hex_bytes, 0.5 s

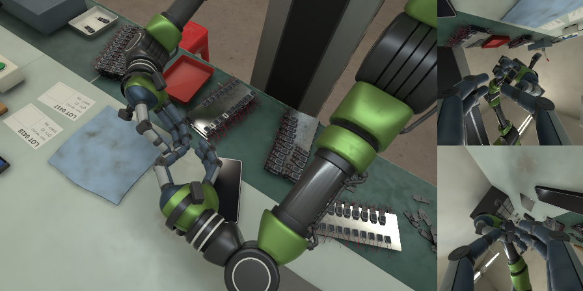R -44 470 298, 49 28 -82, 52 66 54, 29, tips 0 -23 145, 12 23 147, -12 23 146. L -32 456 283, -23 16 96, -94 -29 -18, 21, tips 0 -6 136, 12 -44 147, -12 -44 147. Camera 621, 7 84 54, 100 -9 0

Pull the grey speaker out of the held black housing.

8017F583E84186084BC2F8007FF80C800800800800800800800800800800800800D42800800800800800800800800800
